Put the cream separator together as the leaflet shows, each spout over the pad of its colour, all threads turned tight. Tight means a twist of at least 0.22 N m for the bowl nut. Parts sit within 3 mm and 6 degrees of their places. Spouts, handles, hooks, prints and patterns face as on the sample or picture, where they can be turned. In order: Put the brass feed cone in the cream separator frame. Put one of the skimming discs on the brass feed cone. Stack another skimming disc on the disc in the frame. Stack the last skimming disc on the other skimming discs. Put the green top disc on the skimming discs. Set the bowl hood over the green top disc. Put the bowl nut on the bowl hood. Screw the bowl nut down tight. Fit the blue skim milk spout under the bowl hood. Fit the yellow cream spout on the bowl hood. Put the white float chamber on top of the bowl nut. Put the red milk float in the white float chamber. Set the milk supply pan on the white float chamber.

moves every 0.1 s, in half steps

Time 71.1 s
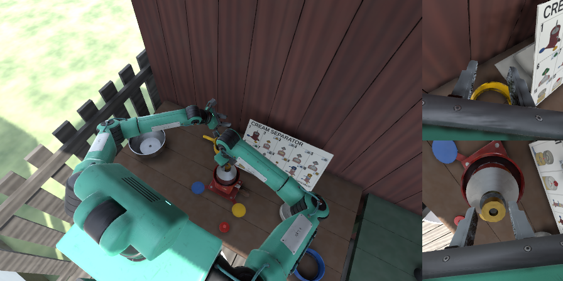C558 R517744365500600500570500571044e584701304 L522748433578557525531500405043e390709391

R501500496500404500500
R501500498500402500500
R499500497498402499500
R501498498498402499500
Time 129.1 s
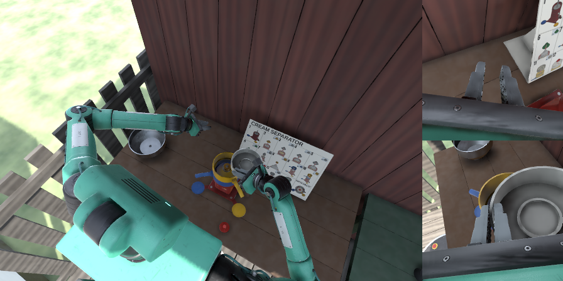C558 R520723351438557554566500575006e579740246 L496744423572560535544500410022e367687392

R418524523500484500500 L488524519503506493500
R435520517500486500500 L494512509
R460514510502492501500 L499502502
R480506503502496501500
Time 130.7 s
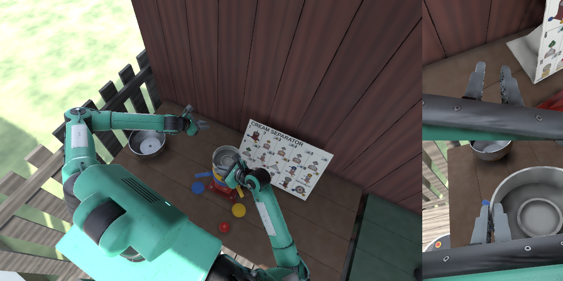C558 R505729355433557547558500582006e572744256 L495748426575557534541500409022e366688391

R501508496
R502518494499500497500
R502520494
R501518496500500500500
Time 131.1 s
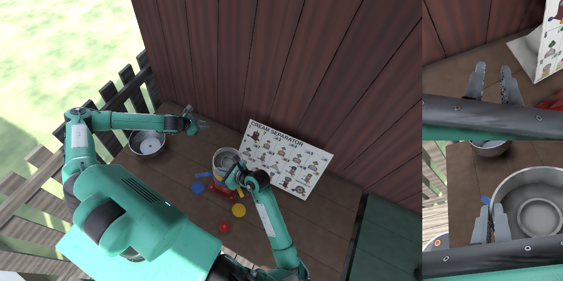C558 R505732355433558547558500582006e572744254 L495748426575557534541500409022e366688391

R500516496
R499512497
R501506498
R501502498500500500511
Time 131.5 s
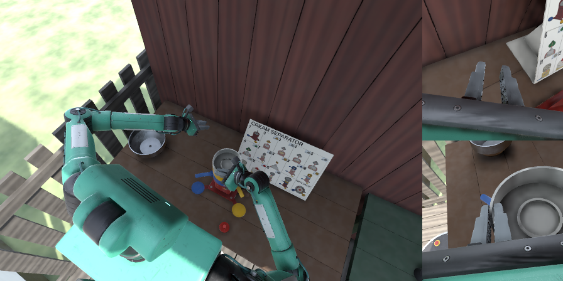C558 R505735355433558547558500582006e571745253 L495748426575557534541500409022e366688391

hold
hold
hold
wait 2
R501482496
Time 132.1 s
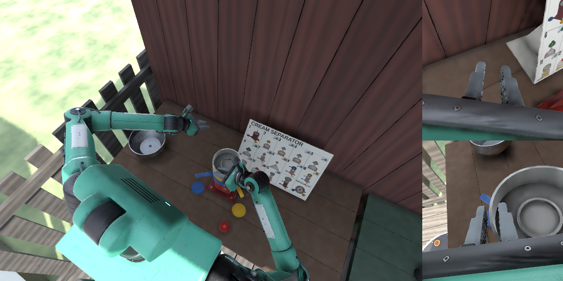C558 R505735355433558547558501582017e571745253 L495748426575557534541500409022e366688391

R504466495
R505456493e506492522
R504454491500500500503
R507470477500498500500
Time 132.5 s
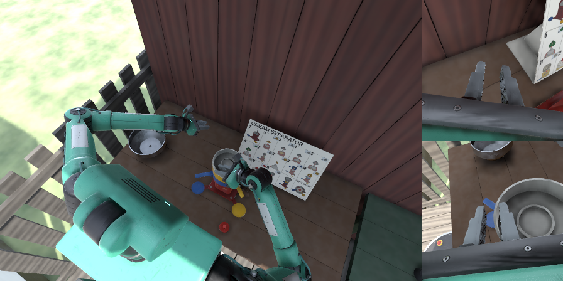C558 R506726353433558547558501582020e573743256 L495748426575557534541500409022e366688391

R513492458500498500505
R518516432502498501500
R523532415502498501506 L501496496
R525542405500498500500
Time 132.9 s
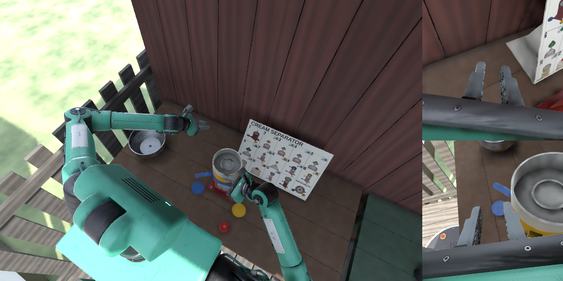C558 R510730338432558546556500583030e577742241 L495747426575557534541500409022e366688391

R524548402500496500506
R521558409500496500500
R519570419500496500506e498468381
R517582431500496500500
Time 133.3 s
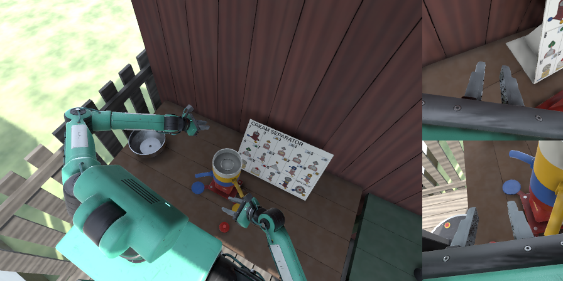C558 R514744319431557544554500584042e579735212 L495748426575557534541500409022e366688391

R514592443500496500506
R510598454500496500500
R507602466500496500504
R505604476500496500500
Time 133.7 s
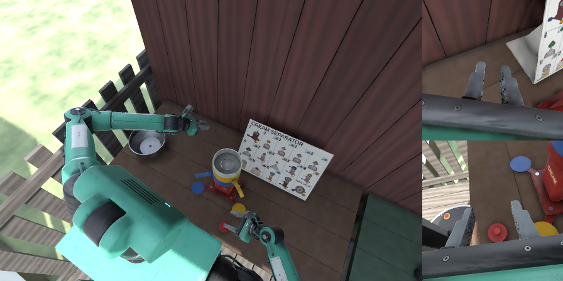C558 R516766311430557542552500586052e575731198 L495748426575557534541500409022e366688391

R502602484500496500503
R500588489
R500570496
R501548498501498498500
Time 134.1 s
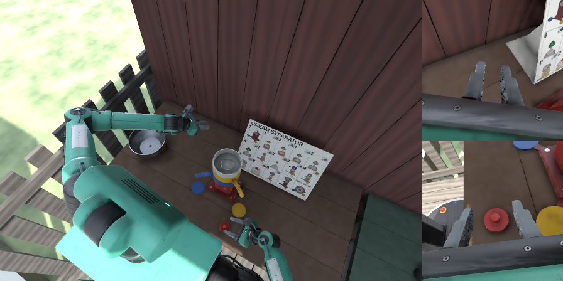C558 R517784309429557541550500586055e571734197 L495748426575557534541500409022e366688391

R499528497e487514506
hold
R498502499
hold
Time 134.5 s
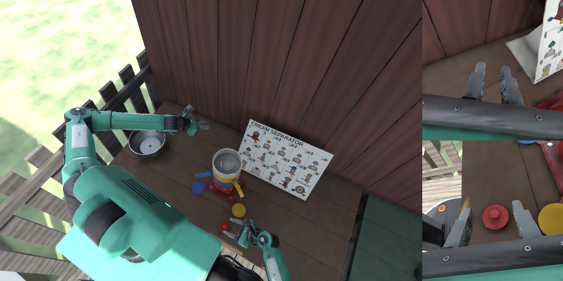C558 R517787309429557541550499587055e569736197 L495748426575557534541500409022e366688391

hold
R501498498
hold
R496508500500500500487
R488524504
R483536506499500502487
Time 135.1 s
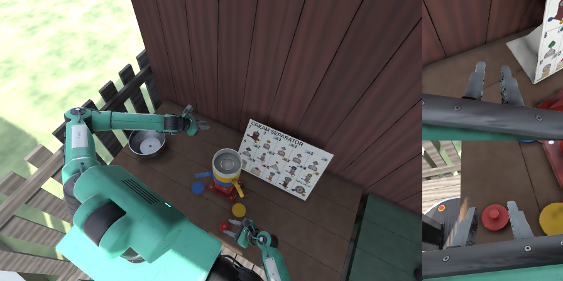C558 R516789309429557541550500587042e567737198 L495748426575557534541500409022e366688391

R483538506
R483534506
R485528505
R490518503
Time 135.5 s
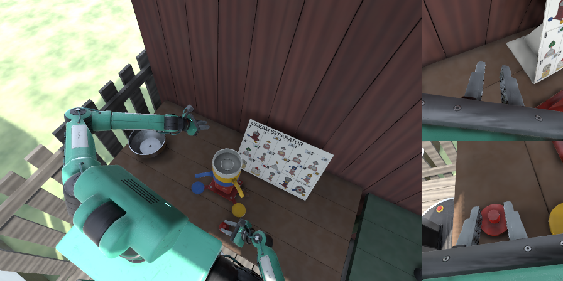C558 R512796311429557541550500587032e564741201 L495748426575557534541500409022e366688391

hold
hold
R499500497500502500468
hold
